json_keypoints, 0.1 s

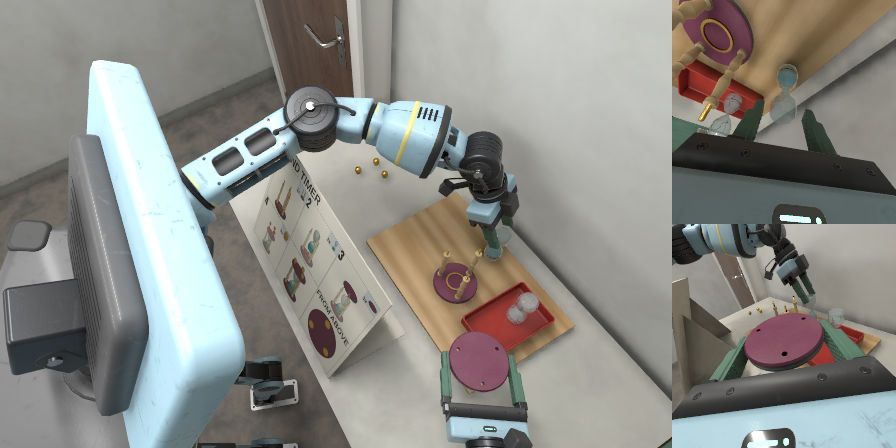R 580 -9 176, 16 98 -14, 99 -17 -1, 95. L 708 252 118, 32 -28 -91, 66 75 0, 54. Base. Camera 402 -124 886, -4 50 -86, 99 -9 -10
{"right": {"points": [560.2, -126.5, 193.1, 523.4, 0.2, 176.5, 636.3, -18.9, 175.6]}, "left": {"points": [669.8, 285.4, 226.9, 732.2, 280.1, 118.1, 683.9, 224.6, 117.9]}, "base": [0.0, 0.0, 0.000]}

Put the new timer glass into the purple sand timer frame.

{"right": {"points": [560.2, -126.7, 193.3, 528.5, -0.9, 176.6, 631.1, -18.2, 175.8]}, "left": {"points": [669.6, 285.4, 215.8, 732.2, 280.1, 107.1, 683.8, 224.6, 106.9]}}
